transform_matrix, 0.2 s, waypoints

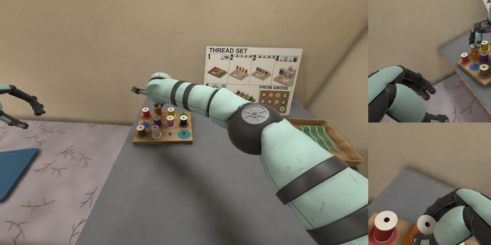R 721 118 76, 10 34 -93, 96 -28 1, 23, tips 13 21 104, 18 56 105, 3 57 105. L 477 367 231, 0 -33 -94, -100 -3 1, 36, tips 13 -15 104, 18 -64 105, 3 -64 105. Base. Head 0 28. Camera 225 2 454, 73 0 -69, 0 -100 0
right matrix: 0.259 0.960 0.105 0.721 0.898 -0.280 0.339 0.118 0.355 0.006 -0.935 0.076; gripper: 0.023; thumb: 0.013 0.021 0.104; index: 0.018 0.056 0.105; middle: 0.003 0.057 0.105
left matrix: 0.033 -0.999 0.003 0.477 -0.944 -0.032 -0.329 0.367 0.329 0.008 -0.944 0.231; gripper: 0.036; thumb: 0.013 -0.015 0.104; index: 0.018 -0.064 0.105; middle: 0.003 -0.064 0.105
base: 0.000 0.000 0.000
head: 0.000 0.489

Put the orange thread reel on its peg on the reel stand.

right matrix: 0.259 0.960 0.106 0.720 0.898 -0.280 0.339 0.117 0.355 0.007 -0.935 0.071; gripper: 0.008; thumb: 0.014 0.034 0.101; index: 0.017 0.046 0.102; middle: 0.003 0.051 0.103
left matrix: 0.033 -0.999 0.004 0.477 -0.944 -0.032 -0.329 0.367 0.329 0.007 -0.944 0.231; gripper: 0.037; thumb: 0.013 -0.016 0.105
